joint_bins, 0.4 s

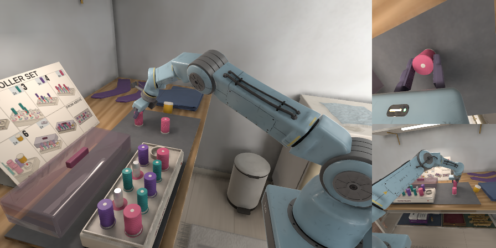R joints 26 69 -25 52 34 53 115, 704 -414 67, 42 -7 -90, -17 -99 0, 36. Torso joints 526. Base. Camera 364 413 523, 13 -86 -50, -98 -19 7

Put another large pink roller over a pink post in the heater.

124 112 122 131 117 146 129 97 128 128 128 128
